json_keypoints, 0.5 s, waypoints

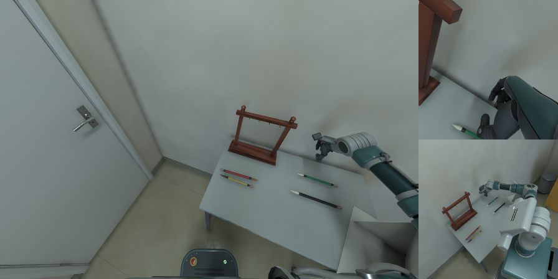R 530 -523 187, 1 -2 -100, 91 -41 2, 17, tips 17 24 107, 18 67 108, 6 43 74, -10 40 66, -21 39 60. Base. Camera 130 -6 744, 66 1 -75, 1 -100 0
{"arm": {"points": [528.8, -521.1, 306.7, 513.2, -515.7, 186.5, 546.5, -530.9, 187.0], "thumb": [17.4, 23.7, 107.1], "index": [17.6, 67.4, 107.7], "middle": [6.5, 43.2, 74.3], "ring": [-9.8, 40.2, 66.1], "little": [-21.0, 39.3, 60.1]}, "base": [0.0, 0.0, 0.000]}

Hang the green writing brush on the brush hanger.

{"arm": {"points": [493.3, -561.5, 203.5, 469.5, -586.4, 87.3, 500.3, -598.6, 88.4], "thumb": [17.3, 27.1, 105.1], "index": [17.4, 64.2, 106.6], "middle": [6.5, 43.2, 73.0], "ring": [-9.8, 40.2, 64.9], "little": [-21.0, 39.3, 59.1]}}
